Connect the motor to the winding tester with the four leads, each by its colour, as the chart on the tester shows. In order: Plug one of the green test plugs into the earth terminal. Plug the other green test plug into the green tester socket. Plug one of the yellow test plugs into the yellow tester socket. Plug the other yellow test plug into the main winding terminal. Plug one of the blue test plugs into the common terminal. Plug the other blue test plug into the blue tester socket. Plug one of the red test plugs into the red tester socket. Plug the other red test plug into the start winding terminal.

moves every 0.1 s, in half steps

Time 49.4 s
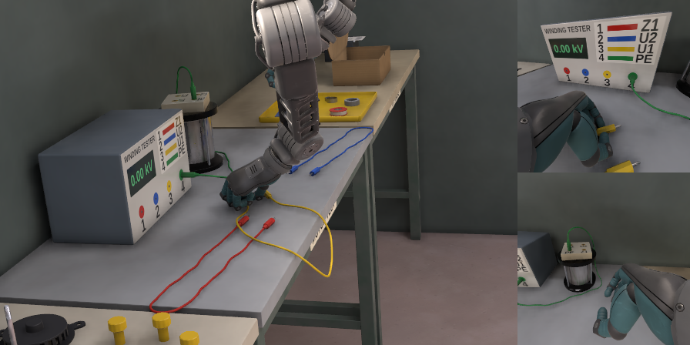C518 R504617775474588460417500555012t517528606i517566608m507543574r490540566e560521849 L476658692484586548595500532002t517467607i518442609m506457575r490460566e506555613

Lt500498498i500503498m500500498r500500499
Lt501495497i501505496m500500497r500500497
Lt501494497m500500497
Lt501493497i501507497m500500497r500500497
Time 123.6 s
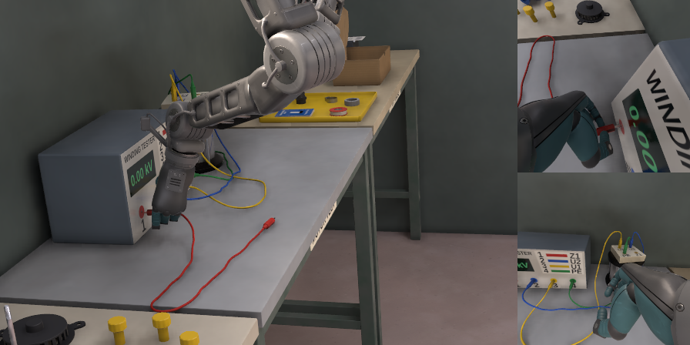C518 R490617727473588460417500555012t517528606i517567608m506543574r490540566e549521800 L435647656469572562514439578002t519466606i518443608m507455563r490457556e511561586

L492500502
hold
Lt501495499i501507497
Lt502494498i502508496
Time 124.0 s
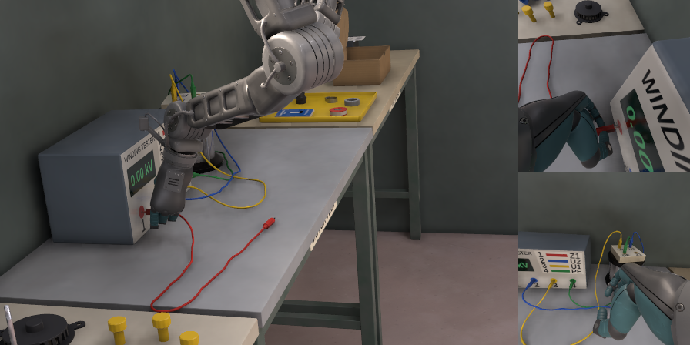C518 R490617727474588460417500555012t517528606i517567608m506543574r490540566e549521800 L435647656469572562514439578002t518466606i518443608m507455563r490457556e510561587

Lt502492497i502509495
Lt502491496i502509495
L489498503t503484492i503515490m500500501r500500501
L481496505t504476484i505522482
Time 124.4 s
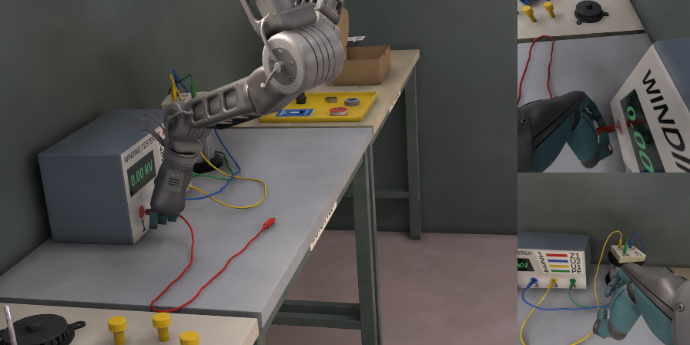C518 R490617727474588460417500555012t517528606i517567608m506543574r490540566e549521800 L434647656469572562514439578002t518466606i519444608m507455563r490457556e510561587

L470494508t505474482i506524481
L463492508t505473482
L460492509m500500499r500500499e475512504
L456490509t506474483i506525480
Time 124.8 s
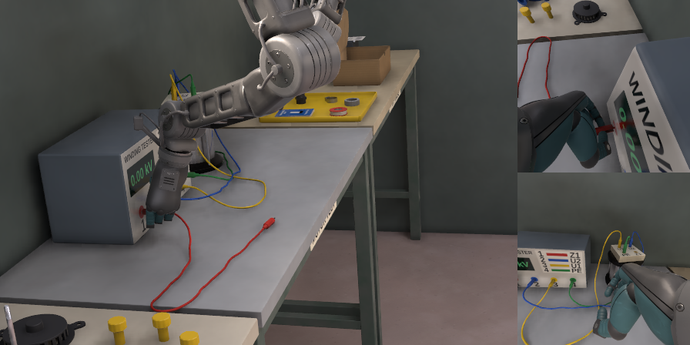C518 R491617727474588460417500555012t517528606i517567608m506543574r490540566e549521800 L433647657470572562513439578000t516465606i519443608m507455564r490457557e508563588

L455488511t505475482
hold
hold
hold
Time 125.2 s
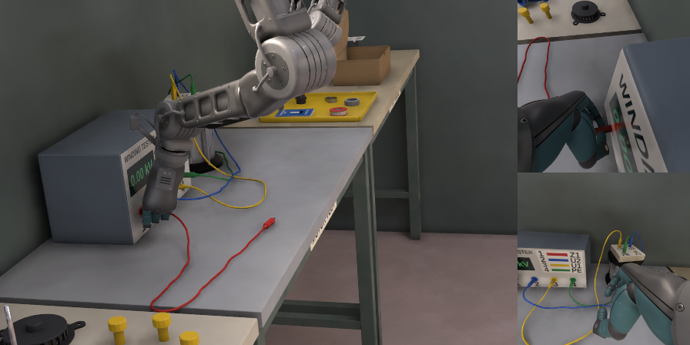C518 R491617727474588460417500555012t517528606i517567608m506543574r490540566e549521800 L431647657470573562513439578000t514464605i518443608m507455563r490457556e506564588

hold
L487494502
L506498497
L509500496
Lt505480487i505521485
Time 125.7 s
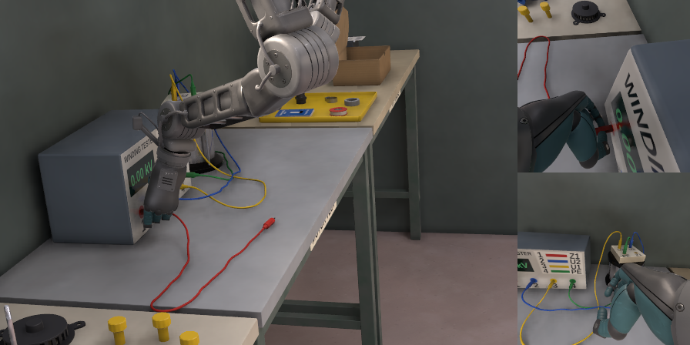C518 R490617727473588460417500555012t517528606i517567608m506543574r490540566e549521800 L431647657469572562514438578000t515464606i518443609m507455563r490457556e509562588

L506500497t501493496i502508496
Lt499501500i500499500
Lt498503500i499497500
Lt499505500i499495500
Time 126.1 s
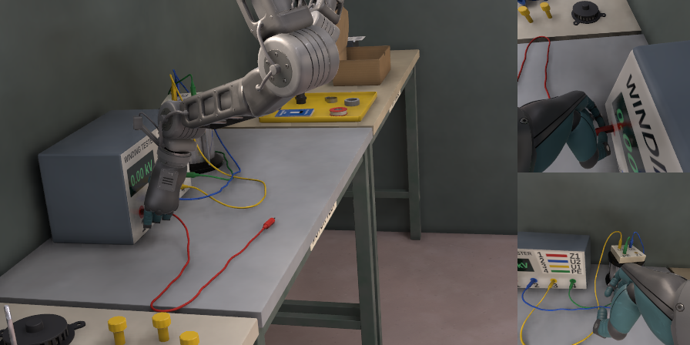C518 R490617727473588460417500555012t517528606i517567608m506543574r490540566e549521800 L432647657469572562514439578003t515466606i518441609m507455563r490457556e509562587

Lt500509501i498491499m500501505r500502504
Lt502507501i499493499m500501506r500503506
Lt503503500m500500506r500503507
Lt502499499i500500499m499500506r500501506
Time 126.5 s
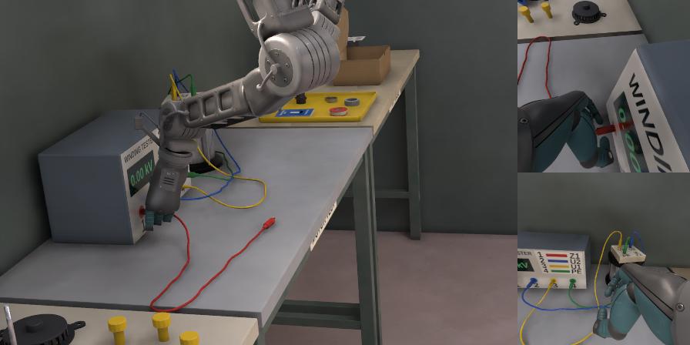C518 R490617727473588460417500555012t517528606i517567608m506543574r490540566e549521800 L432647657469572562514439578014t516474607i517433608m507456568r490460561e509562587

Li500501500m499500505
Lr500499503
Lm500500502
hold
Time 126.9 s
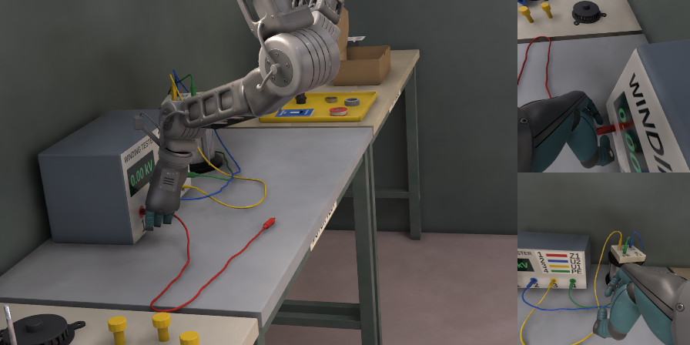C518 R490617727473588460417500555012t517528606i517567608m506543574r490540566e549521800 L432647657469572562514439578012t517472606i517434608m506456573r490460566e509562587

hold
R506500522 L505480484
R514500547 L510460467499502502500e512478456
R520500569 L517454459497514505500e511468437
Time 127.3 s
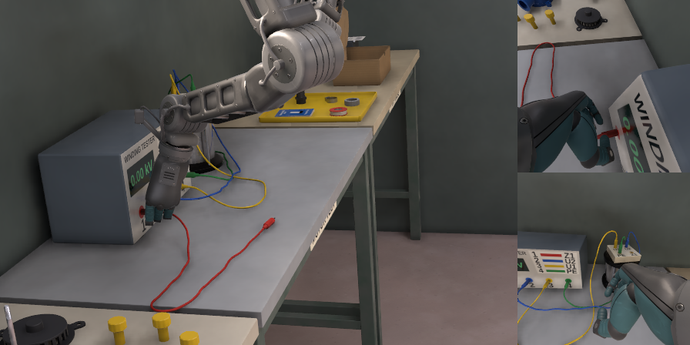C518 R492617733474588460417500555012t517528606i517567608m506543574r490540566e548517802 L433642653469572562515439578012t517472606i517434608m506456574r490460566e510560584

R520500577 L519464463495526509500e504464433
R519500571 L522474471495534513500e499464437
R516500556 L522482478494536515500e493466440
R509500528 L522486478494536515500
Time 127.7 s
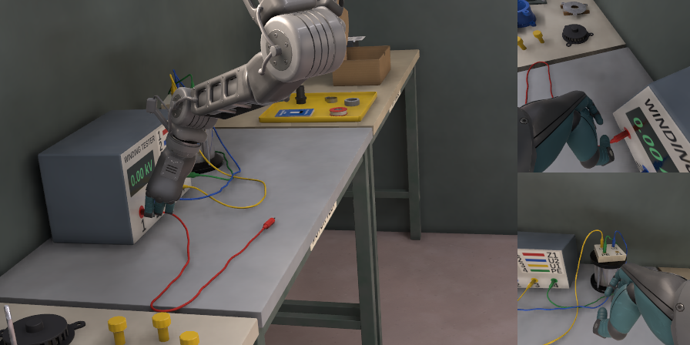C518 R495617746474588460417500555012t517528606i517567608m506543574r490540566e543507807 L438637647478572565538445574012t517472606i517434608m506456574r490460566e510553571

R503500511 L520486477492536514500
L522486478492536514500
L521486480492536514500
L521486480494536515500
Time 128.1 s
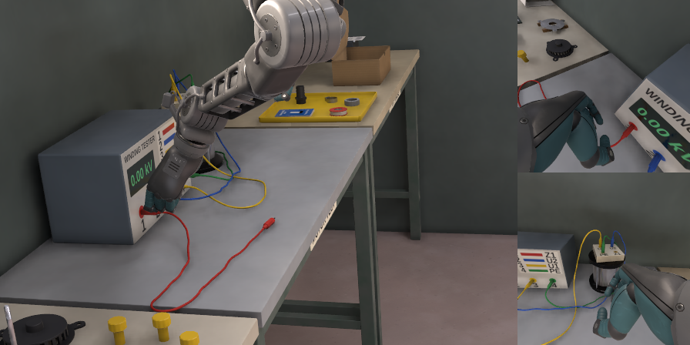C518 R495617747474588460417500555012t517528606i517567608m506543574r490540566e542506807 L443634643487574566561453564012t517472606i517434608m506456574r490460566e508546561

L519486479494536515500e477462452
L522486478492536514500
L522488478492536514500
L524488479495536513500
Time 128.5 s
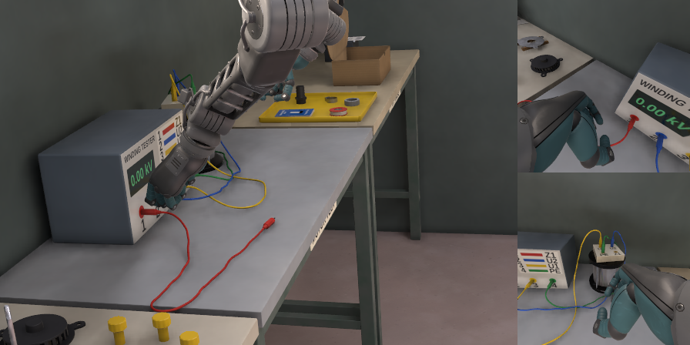C518 R495617747474588460417500555012t517528606i517567608m506543574r490540566e542506807 L447632638496576564579463548012t517472606i517434608m506456574r490460566e504539552

L524488479495536513500
L523488476492536514500
L526488476492536514500
L527490474492536514500e480458470
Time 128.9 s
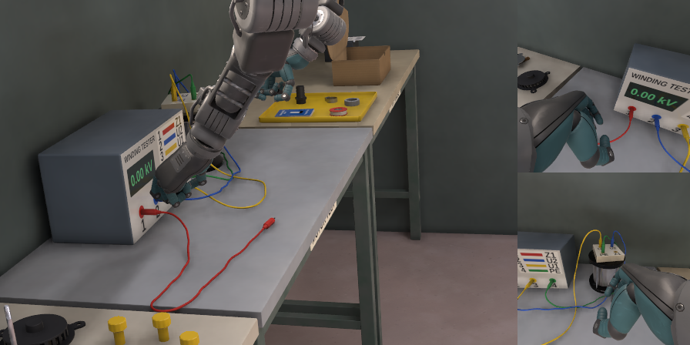C518 R495617747474588460417500555012t517528606i517567608m506543574r490540566e542506807 L453629633505580560592473528012t517472606i517434608m506456574r490460566e501531546

L529490473494538515500
L529492470494536515500
L533492471492536514500
L534494469492536514500e497462482
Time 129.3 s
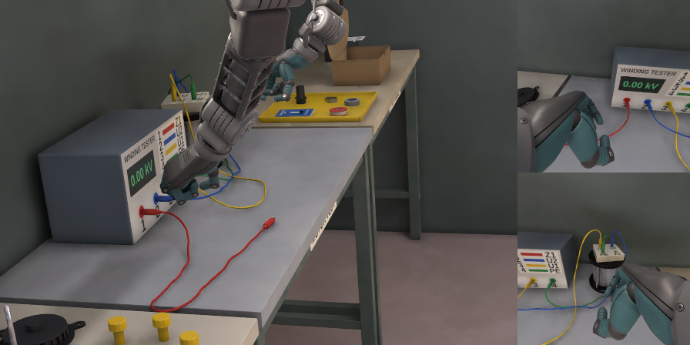C518 R495617747474588460417500555012t517528606i517567608m506543574r490540566e543506807 L459628627511583554599484504012t517472606i517434608m506456574r490460566e499523541

L538496467492536514500e490462481
L544500461493536512500e479462481
L548502456495536513500e457462478
L549502455494536515500e436466479
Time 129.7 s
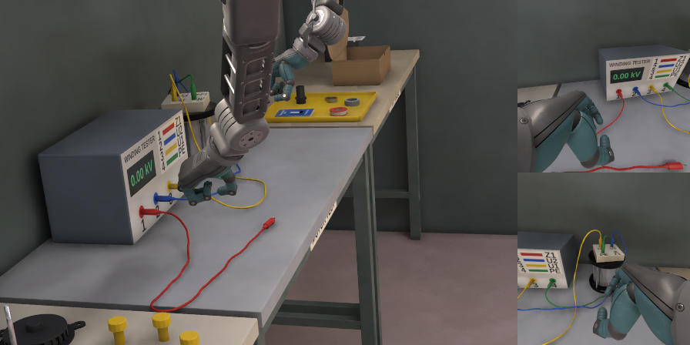C518 R495617747474588460417500555012t517528606i517567608m506543574r490540566e542506807 L468628619516587547598493480012t517472606i517434608m506456574r490460566e494515537

L551504456494536515500e423472481
L546502460493534512500e428480488
L539504465495528509500e446488494
L524502479497516505500e470492496
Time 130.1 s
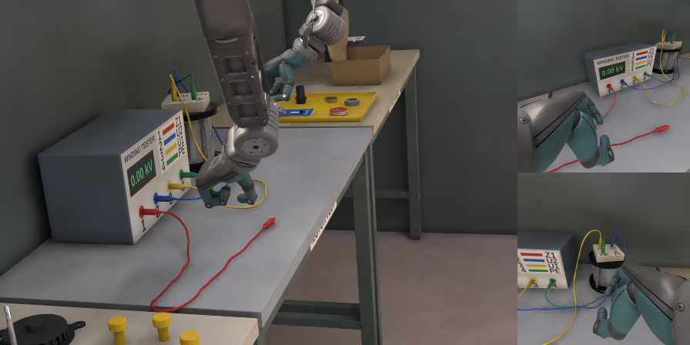C518 R495617746474588460417500555012t517528606i517567608m506543574r490540566e542506807 L477628610518590539592499460012t517472606i517434608m506456574r490460566e481510534

hold
hold
hold
hold
B500496500
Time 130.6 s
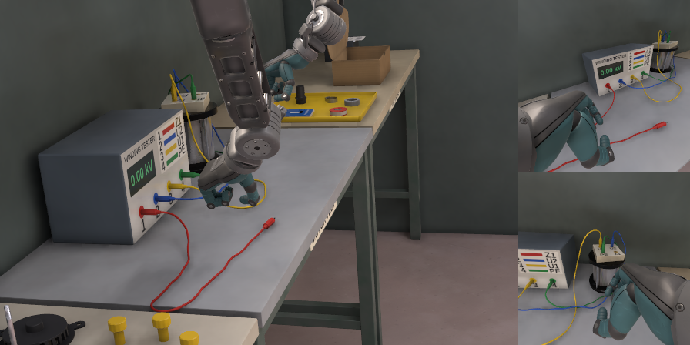C518 R495617746474588460417500555012t517528606i517567608m506543574r490540566e542506807 L477629610518590539591500459012t517472606i517434608m506456574r490460566e480510534

B500485500
L501500503 B500469500
B500453500
B500443500
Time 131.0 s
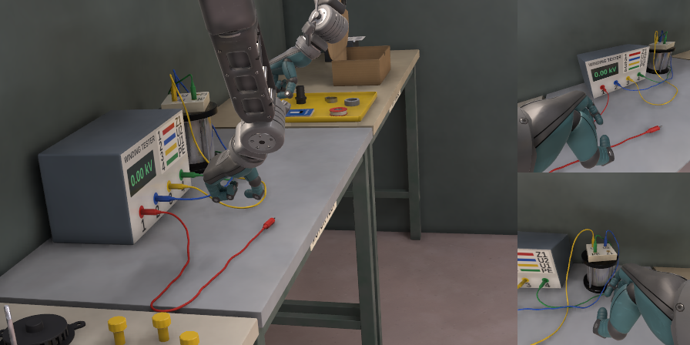C518 R498617756474588460417500555012t517528606i517567608m506543574r490540566e545506817 L480628620518590539591500459012t517472606i517434608m506456574r490460566e482510544

B500440500
B499443500
B499451500
B500465500
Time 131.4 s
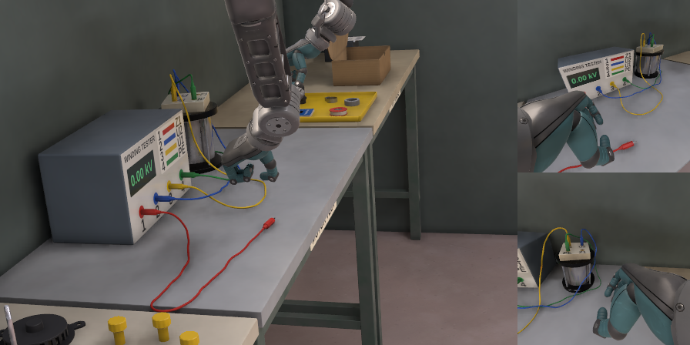C518 R505617779474588460417500555012t517528606i517567608m506543574r490540566e552506839 L487629642518590539591499459012t517472606i517434608m506456574r490460566e489510566

B500482500
hold
hold
hold
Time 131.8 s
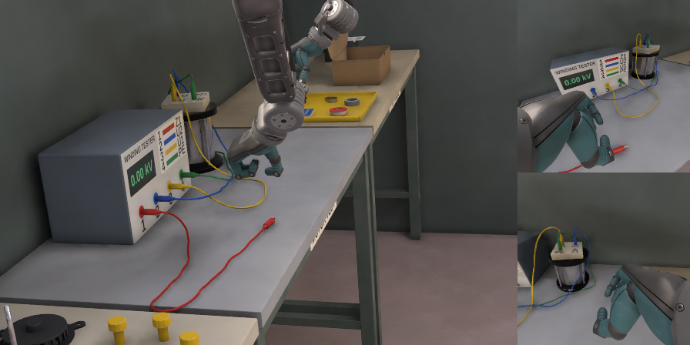C518 R506617783474588460417500555012t517528606i517567608m506543574r490540566e553506844 L488628646518590539591499459012t517472606i517434608m506456574r490460566e491510570

L499500502
hold
hold
hold
hold
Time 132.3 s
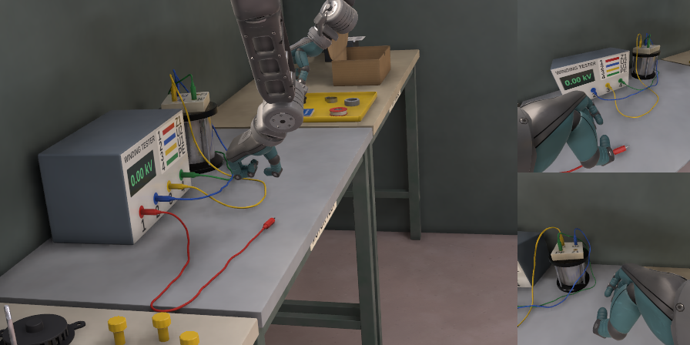C518 R506617783474588460417500555012t517528606i517567608m506543574r490540566e553506844 L488628646518590539591500459012t517472606i517434608m506456574r490460566e490510570

L500520500e509518505
L501544503e516536509
L501564503e519552516
L501570503e510558519
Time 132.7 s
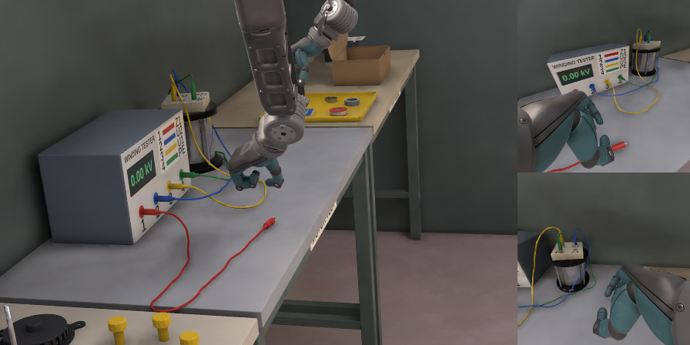C518 R506617783474588460417500555012t517528606i517567608m506543574r490540566e553506844 L488636647518590539591500459012t517472606i517434608m506456574r490460566e493516572

L500562500e502552520
L498548499e502540517
L499526497
hold
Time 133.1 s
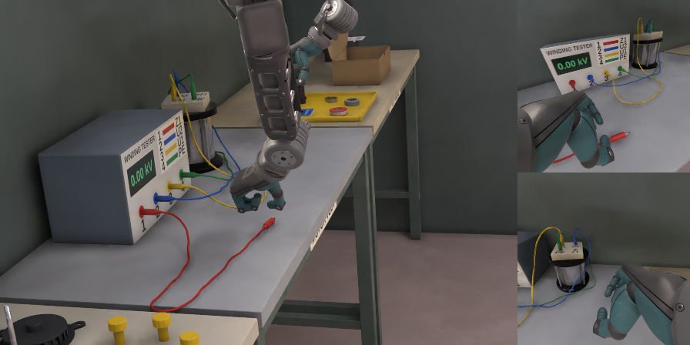C518 R506617783474588460417500555012t517528606i517567608m506543574r490540566e553506844 L488646647518590539591500459012t517472606i517434608m506456574r490460566e494524575

L501502498
hold
hold
hold
L503522518499500502500
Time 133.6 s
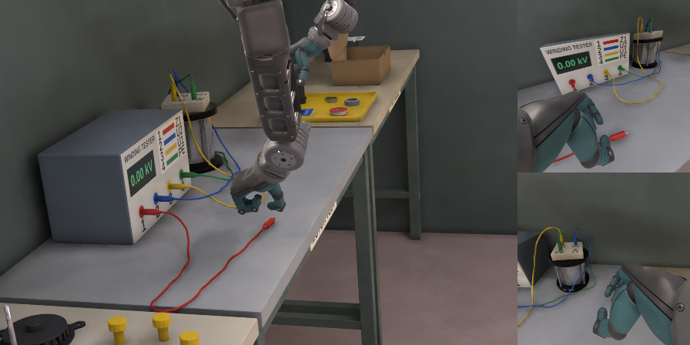C518 R506617783474588460417500555012t517528606i517567608m506543574r490540566e553506844 L488646647518590539591500459012t517472606i517434608m506456574r490460566e494525575

L505542535
L506550541497500501500
L504542525497500501500
L501538510
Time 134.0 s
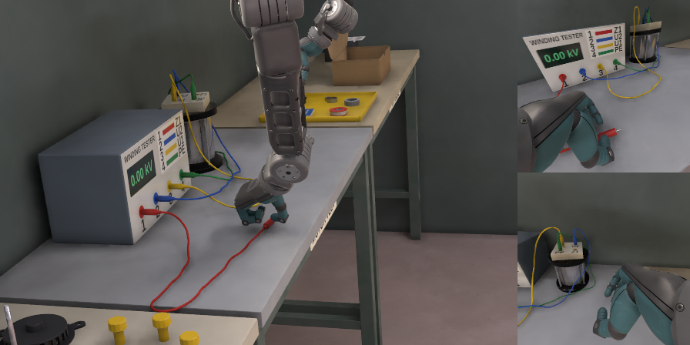C518 R506617783474588460417500555012t517528606i517567608m506543574r490540566e553506844 L489655653517591538591500459012t517472606i517434608m506456574r490460566e499533580

L501534503
L499522502
hold
Lt500496501i500505500
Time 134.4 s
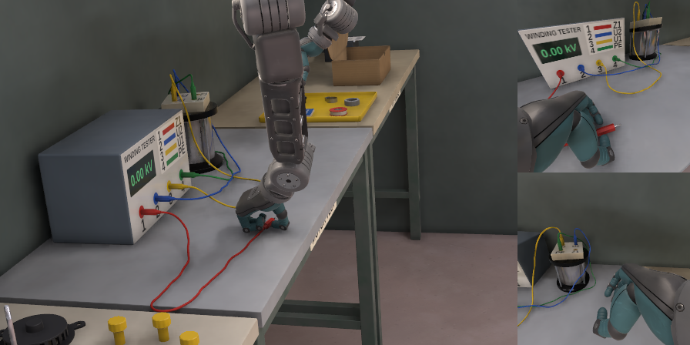C518 R506617783474588460417500555012t517528606i517567608m506543574r490540566e553506844 L489659653517591538591500459012t517472605i517434607m506456574r490460566e499537583

hold
hold
Lt500497501i501505501
hold
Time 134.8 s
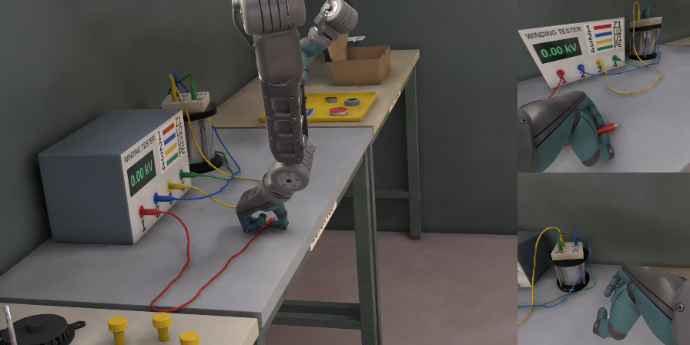C518 R506617783474588460417500555012t517528606i517567608m506543574r490540566e553506844 L489659653517591538591500459006t518469606i518440608m506456574r490460566e500537583

Lt499497500i500505500
Lt499497500i500505500
Lt499499500i500503500
Lt500499499i501502499r500500499
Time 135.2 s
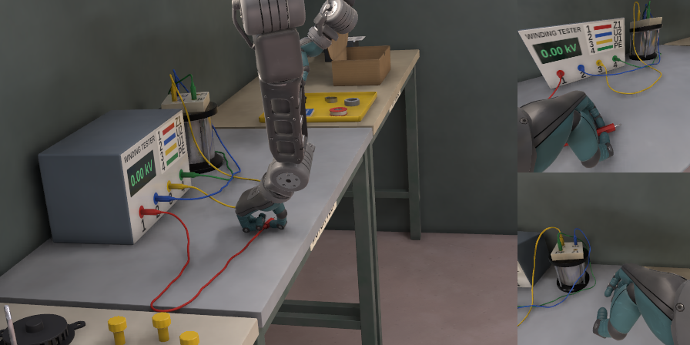C518 R506617783474588460417500555012t517528606i517567608m506543574r490540566e553506844 L489659653517591538591500459003t518467606i518443608m506456574r490460566e500537583

Lt500496498i501504498m500500497r500500497
Lt500494497i501506497
Lt500495498m500500497r500500497
Lt500494498i501507497m500500497r500500497
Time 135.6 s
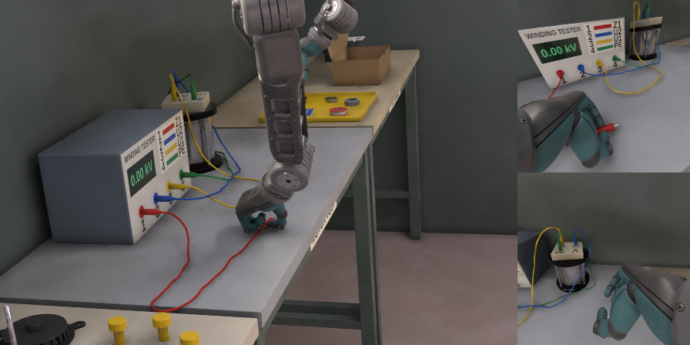C518 R506617783474588460417500555012t517528606i517567608m506543574r490540566e553506844 L489659653517591538591500459001t518466605i519443607m506456571r490460563e500537583

Lm500500497
Lm500500497r500500497
hold
L501492498t500491496i501510495m500500497r500499497
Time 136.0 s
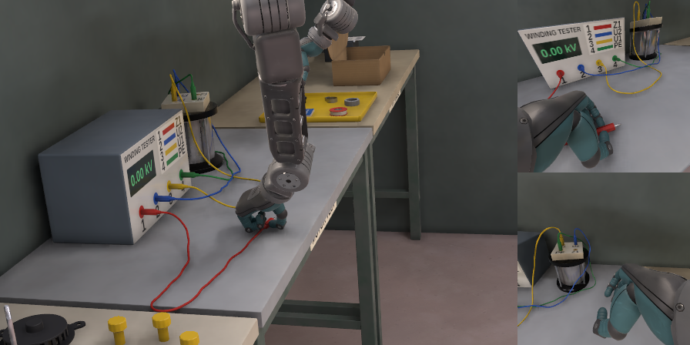C518 R506617783474588460417500555012t517528606i517567608m506543574r490540566e553506844 L489659653517591538591500459001t518466606i519443607m506456567r490460559e500537583

L501472498t500490496i502511495m500500497
L500450500t501491496i502510495m500500497r500499498
L500436500t500494497i501506497m500499497r500499498
L500426500t500495498i500505498
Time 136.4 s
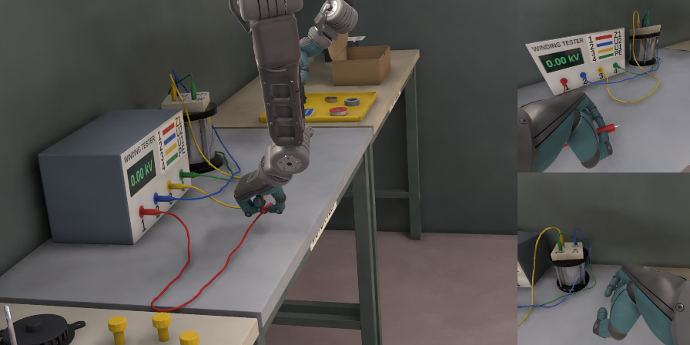C518 R506617783474588460417500555012t517528606i517567608m506543574r490540566e553506844 L489649653517591538591500459001t518466606i519444608m506455563r490458556e499530579

L500416500r500499499
L502416501i501506497
L499428502
L501452503t501494497i501507496e466468487
